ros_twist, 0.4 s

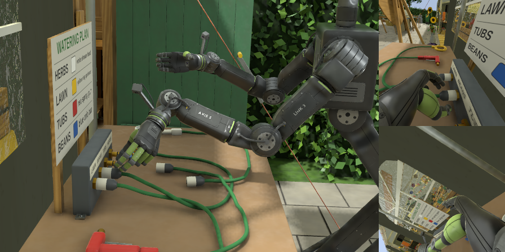R 581 -65 309, -1 99 16, 100 1 -3, 96, tips 15 -12 123, 21 106 124, 4 106 125, -13 107 122, -28 104 102. L 635 448 101, 64 20 -74, 31 -95 1, 48, tips 15 -15 124, 23 -78 125, 6 -78 125, -10 -40 67, -21 -39 59. Camera 265 1732 600, 14 -95 -28, -99 -15 3

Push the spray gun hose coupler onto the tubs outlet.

right_twist: {linear: {x: -0.001, y: -0.002, z: 0.000}, angular: {x: 0.00, y: 0.00, z: 0.00}}
right_gripper: {position: 0.096}
right_thumb: {thumb_x: 0.000, thumb_y: 0.000, thumb_z: 0.000}
right_index: {index_x: 0.000, index_y: 0.000, index_z: 0.000}
right_middle: {middle_x: 0.000, middle_y: 0.000, middle_z: 0.000}
right_ring: {ring_x: 0.000, ring_y: 0.000, ring_z: 0.000}
right_little: {little_x: 0.000, little_y: 0.000, little_z: 0.000}
left_twist: {linear: {x: -0.121, y: -0.186, z: 0.028}, angular: {x: 0.04, y: -0.12, z: -0.20}}
left_gripper: {position: 0.048}
left_thumb: {thumb_x: 0.000, thumb_y: 0.000, thumb_z: 0.000}
left_index: {index_x: 0.000, index_y: 0.000, index_z: 0.000}
left_middle: {middle_x: 0.000, middle_y: 0.000, middle_z: 0.000}
left_ring: {ring_x: 0.000, ring_y: 0.000, ring_z: 0.000}
left_little: {little_x: 0.000, little_y: 0.000, little_z: 0.000}
